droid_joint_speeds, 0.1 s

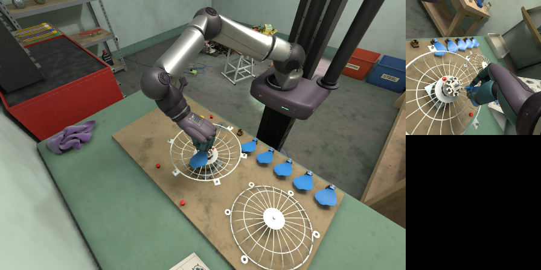R joints 46 68 79 72 -27 85 -98, 560 12 169, 8 6 -99, -45 89 1, 4, tips 14 32 125, 16 57 126, 7 45 63, -10 43 56, -22 42 51. Torso joints 667. Base. Camera 795 263 626, -45 -48 -76, -70 71 -3

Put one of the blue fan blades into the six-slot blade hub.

[0.00, 0.01, -0.01, 0.01, 0.00, -0.01, -0.01, 1.00, 0.000, 0.000, 0.000, 0.000, 0.000, 0.000, 0.000, 0.000, 0.000, 0.000, 0.000, 0.000, 0.000, 0.000, 0.000, 0.000, 0.000, 0.000, 0.00]
